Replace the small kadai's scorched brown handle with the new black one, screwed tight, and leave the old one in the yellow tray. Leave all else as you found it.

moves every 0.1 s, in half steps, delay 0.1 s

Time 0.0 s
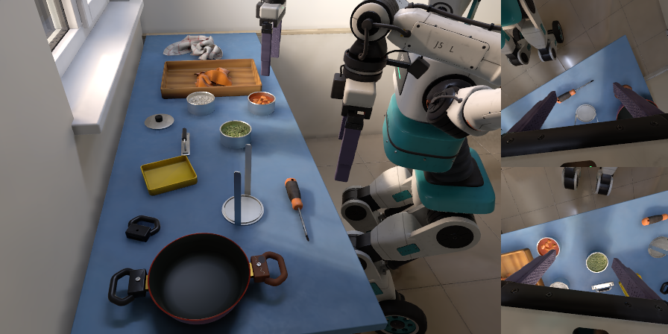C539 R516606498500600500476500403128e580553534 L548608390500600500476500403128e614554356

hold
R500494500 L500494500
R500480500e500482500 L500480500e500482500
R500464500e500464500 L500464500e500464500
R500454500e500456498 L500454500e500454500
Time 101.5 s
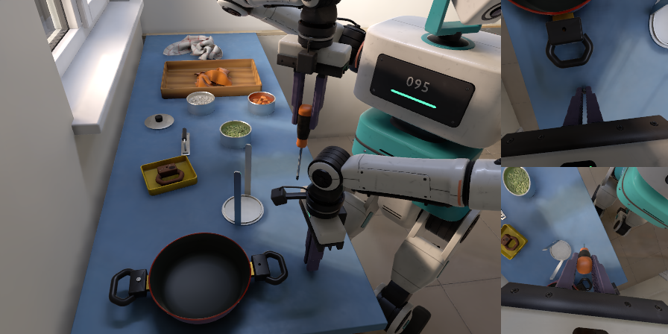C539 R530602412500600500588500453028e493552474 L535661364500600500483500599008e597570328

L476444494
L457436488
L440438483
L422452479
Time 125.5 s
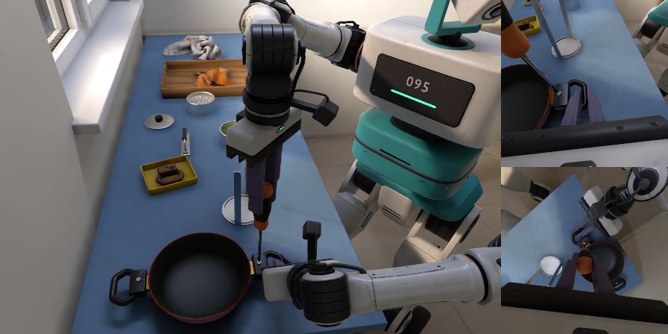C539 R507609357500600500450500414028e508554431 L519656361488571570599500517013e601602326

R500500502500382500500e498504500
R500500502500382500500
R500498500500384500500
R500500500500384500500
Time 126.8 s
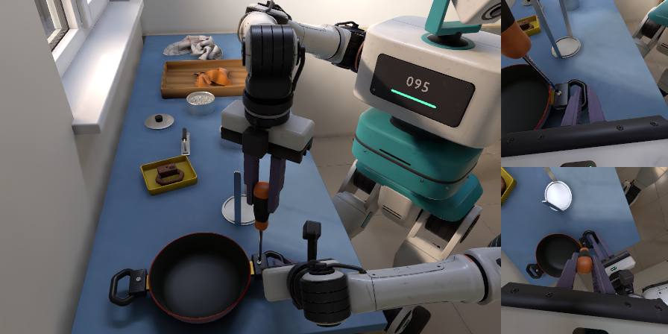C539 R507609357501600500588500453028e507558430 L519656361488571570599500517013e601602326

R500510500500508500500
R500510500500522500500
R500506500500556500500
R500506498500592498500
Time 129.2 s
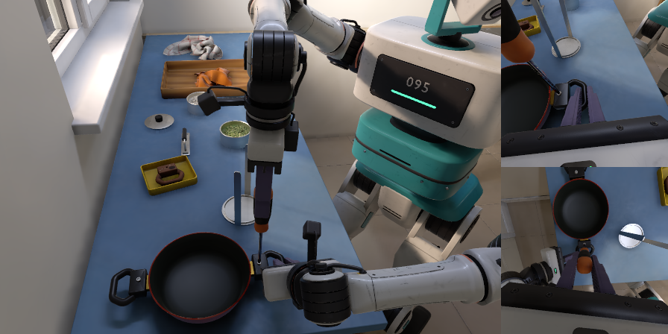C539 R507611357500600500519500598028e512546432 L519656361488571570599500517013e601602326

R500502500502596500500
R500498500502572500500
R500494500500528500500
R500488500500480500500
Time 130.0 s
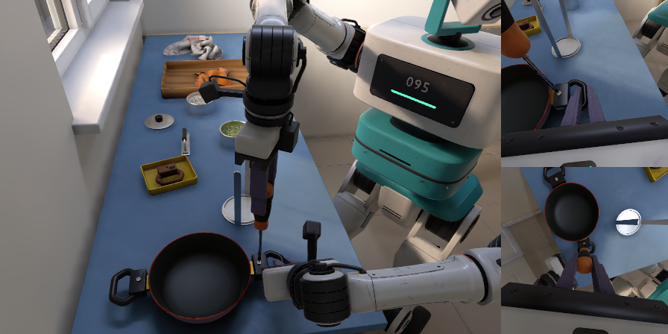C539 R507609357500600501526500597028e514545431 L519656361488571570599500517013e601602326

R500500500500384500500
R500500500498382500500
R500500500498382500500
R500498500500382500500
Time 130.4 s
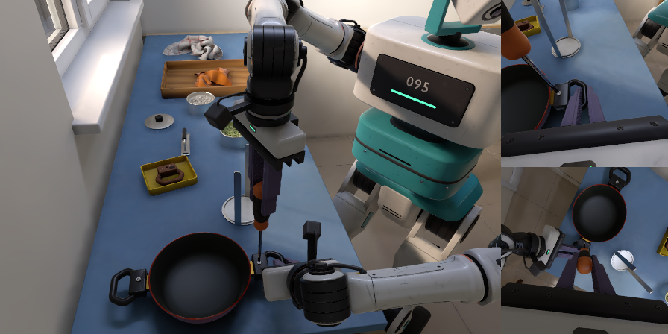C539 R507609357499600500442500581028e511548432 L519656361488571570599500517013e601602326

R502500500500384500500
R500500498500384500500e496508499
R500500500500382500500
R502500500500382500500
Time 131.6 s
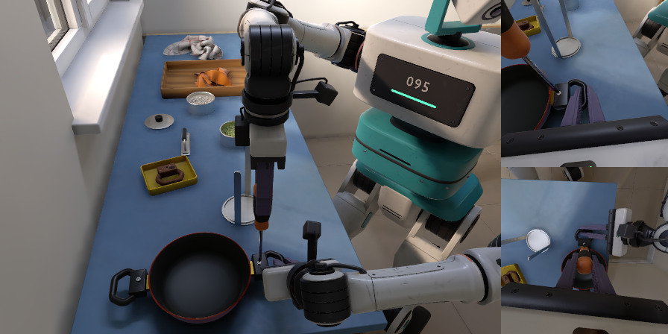C539 R507609357501600500514499401028e507556431 L519656361488571570599500517013e601602326

R502498500500384500500
R500500500502392500500
R498500500500424500500
R500500500500460500500
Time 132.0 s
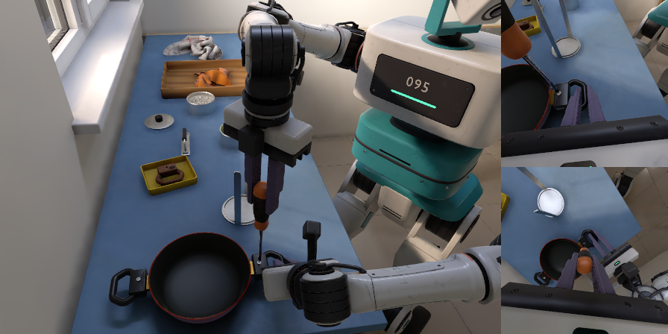C539 R507609357501600501582500442028e507557430 L519656361488571570599500517013e601601326

R500498500500484500500
hold
R500500500
R500500500500500500500
hold
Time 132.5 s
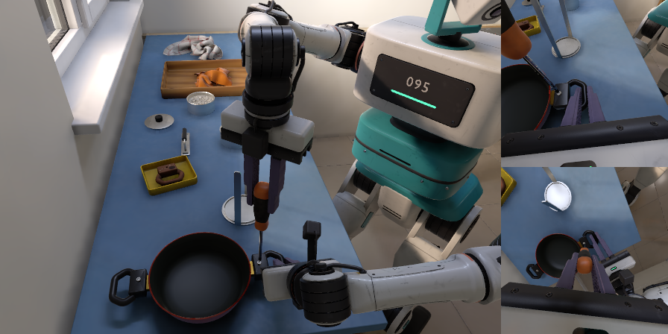C539 R507609357501600501588500452028e507558430 L519656361488571570599500517013e601601326

hold
R500502500
R500506500
R498510500500508500500
R500510500500522500500
R500506500500556500500
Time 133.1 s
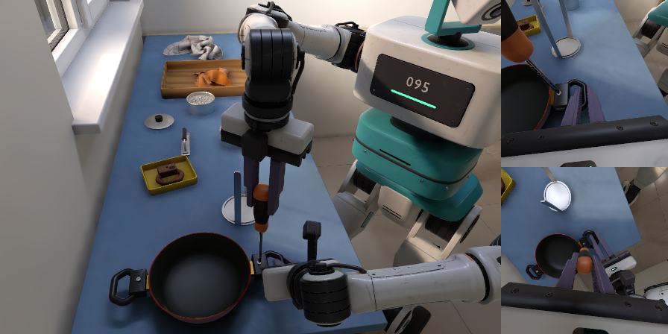C539 R507610357501600501587500450028e507558430 L519656361488571570599500517013e601601326

R500506500500590500500
R500504500500608500500
R500504500500614500500
R500504500500616500500
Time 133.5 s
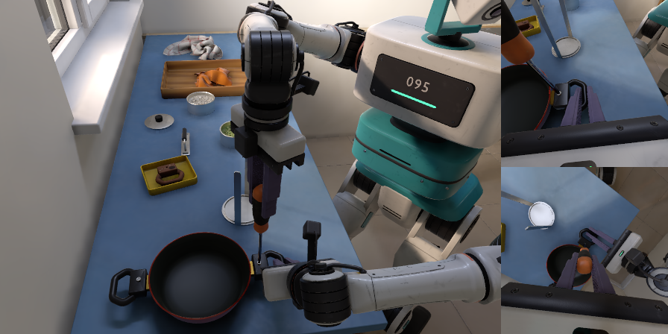C539 R507611357501600500544500410028e507558430 L519656361488571570599500517013e601601326

R500504500500616500500e503486504
R500504500500616500500
R500504500500616500500
R500504500500616500500
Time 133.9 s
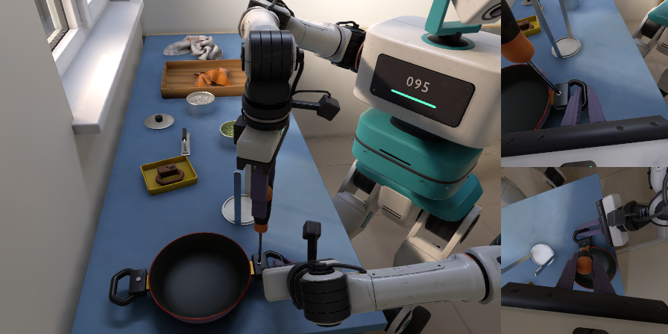C539 R507611357501600500460500408028e508555431 L519656361488571570599500517013e600601326

R500504500500616500500
R500504500500614500500
R500504500500614500500
R500504500500616502500e509484502
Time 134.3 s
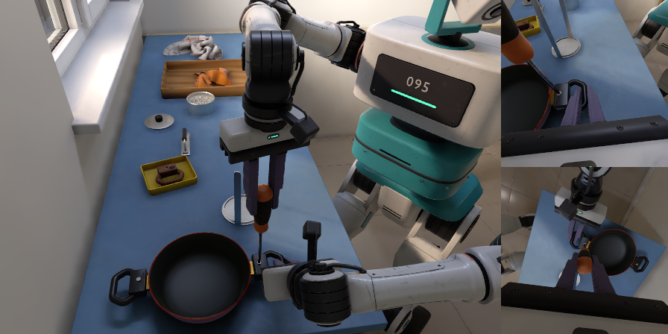C539 R507611357500600500404500471028e508553432 L519656361488571570599500517013e600601326

R500504498500616502500
R500504500500616500500
R500504500500616500500
R500504500500614502500
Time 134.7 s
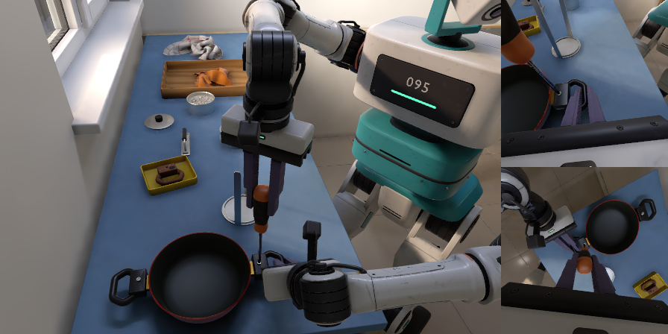C539 R507611357500600500416500554028e510551432 L519656361488571570599500517013e601601326

R500504500500614502500
R500506500500616500500e512482500
R500504500500616500500
R500504498500616500500
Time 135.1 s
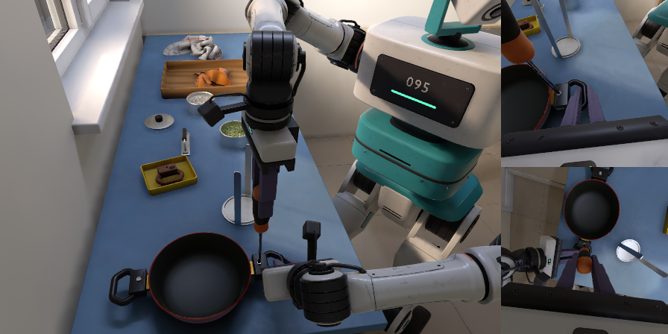C539 R507611357500600500486500599028e512547432 L519656361488571570599500517013e600601326

R500504498500612500500
R500502500500596500500
R500498500500572502500
R500494500500528502500
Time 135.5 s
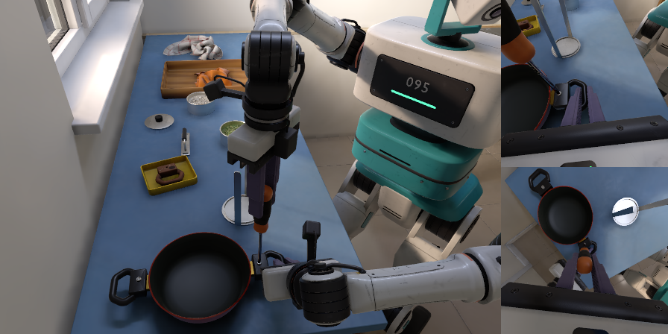C539 R507611357500600500562500579028e514545432 L519656361488571570599499517013e600601326

R500488500500482500500
R500488500500434500500
R500496500500400500500
R500500500500386500500
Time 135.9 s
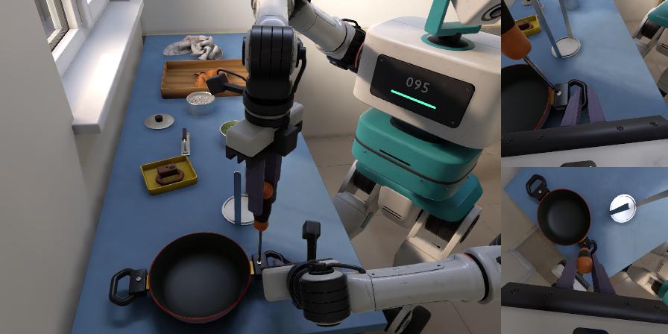C539 R507609357500600500555500584028e514545432 L519656361488571570599499517013e600601326

R500500500500384500500
R500500500500384500500
R500500500500384500500e492508502
R500500500500382500500
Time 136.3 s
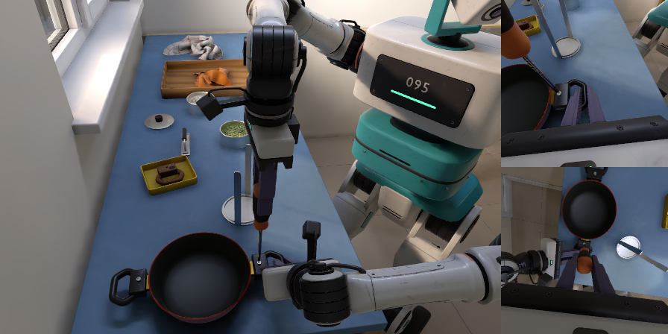C539 R507609357500600500471500596028e512548432 L519656361488571570599500517013e600601326

R502500500500382500500
R502500500500382500500
R500500500500382500500
R498500500500384500500
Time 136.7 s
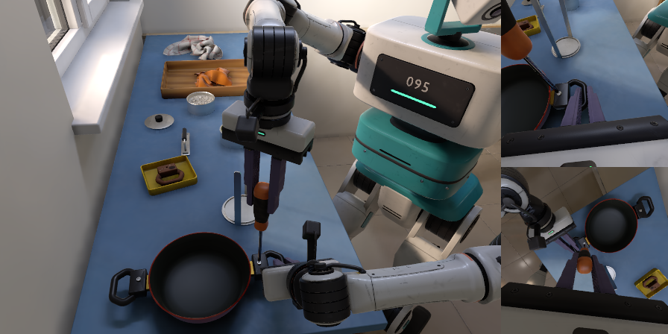C539 R507609357500600500408500538028e510550432 L519656361488571570599500517013e600600326

R500500500500384500500
R500498500500382500500
R500500500500382500500e498506498
R500500500500382500500
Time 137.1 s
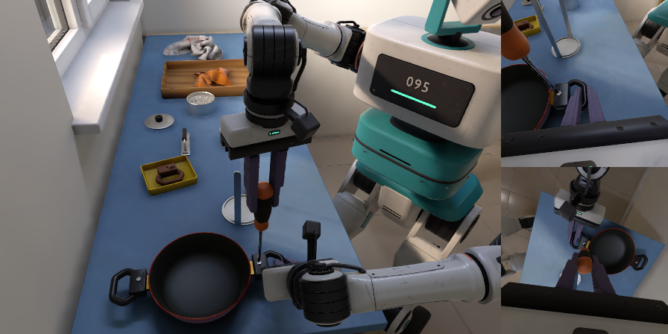C539 R507609357500600499412499453028e508553432 L519656361488571570599500517013e600600326

R500498500500382500500
R500500500500382500500
R500500500502384500500
R500500500502384500500
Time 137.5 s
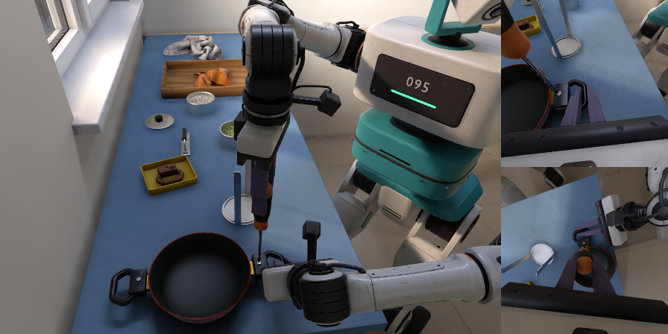C539 R507609357500600499481499402028e507555431 L519656361488571570599500517013e600601326

R502500500500382500500
R502500502500384500500
R500500500500392500500
R500500500500424500500
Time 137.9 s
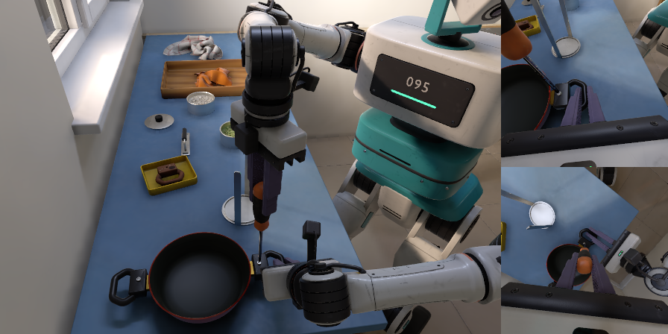C539 R507609357501600500563500423028e507558430 L519656361488571570599500517013e600601326

R500500500500458502500
hold
R500500500500496500500
hold
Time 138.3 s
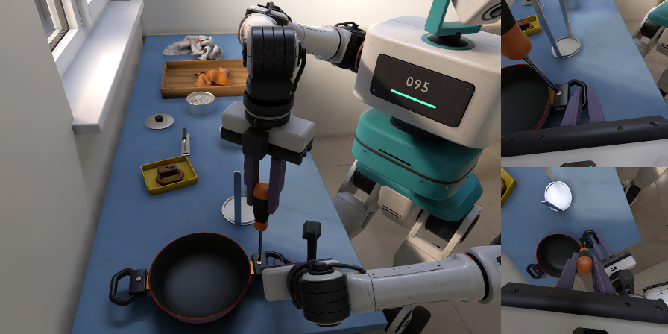C539 R507609357500600501588500452028e507559430 L519656361488571570599500517013e600601326

hold
R500502500
R500506500
R500510500500508500500
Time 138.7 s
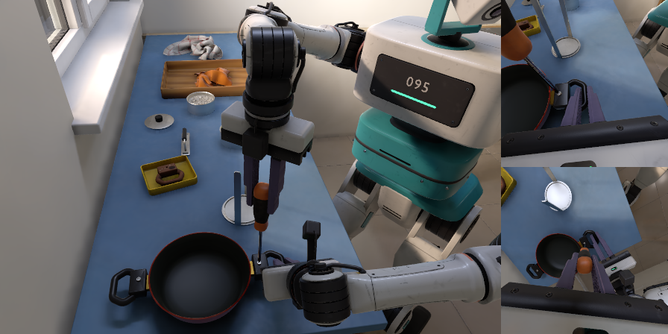C539 R507610357500600500588500452028e507559430 L519656361488571570599500517013e600601326

R500510500500522500500
R498506500500556500500e500492508
R498506500500590500500
R500504500500610500500 L498500500
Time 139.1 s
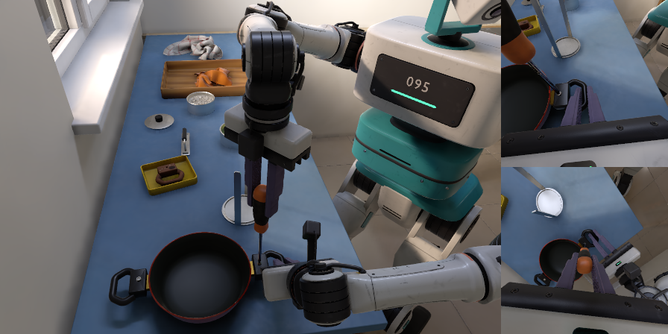C539 R507611357501600500570500428028e507558430 L519656361488571570599500517013e600601326

R500504500500614500500
R500504500500616500500
R500506500500616500500
R500506500500616500500
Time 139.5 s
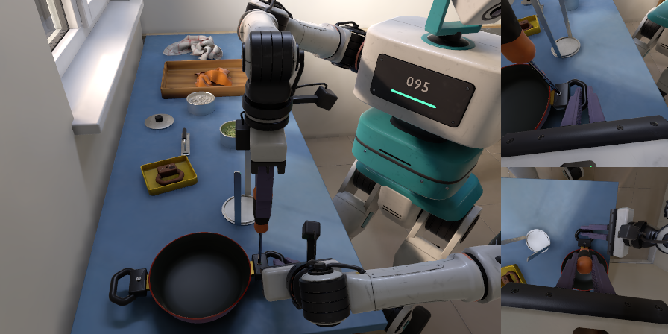C539 R507611357501600500492500400028e507557431 L519656361489571570599499517013e600600326

R498504498500616500500
R498504498500616500500e505486503
R500504498500616500500
R500504500500616502500
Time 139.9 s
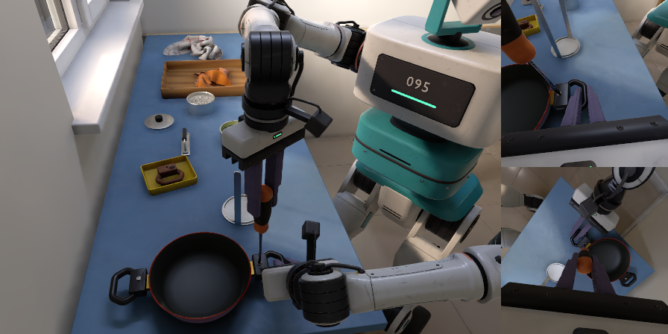C539 R507611357501600500419500442028e507555432 L519656361489571570599499517013e600600326

R500504500500616502500
R498504500500616500500
R498504500500616500500
R498504500500616500500
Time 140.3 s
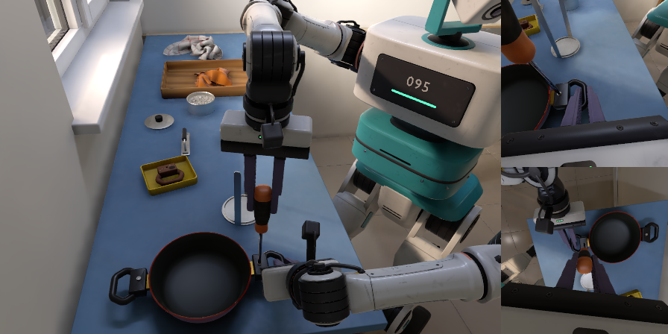C539 R507611357500600499403500523028e508552432 L519656361489571570599499517013e600600327

R500506498500618502500e512482498
R500506498502618502500
R498506500500618500500
R498506500500618500500
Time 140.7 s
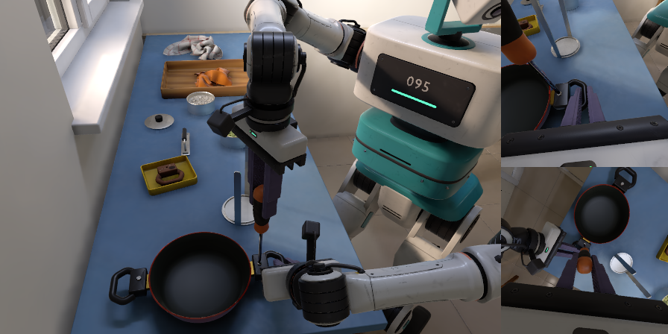C539 R507611357500600500455500589028e510549432 L519656361489571570599499517013e600600327

R498506500500618500500
R500506500502618502500
R500506500502614502500
R498506500502600500500e516484497
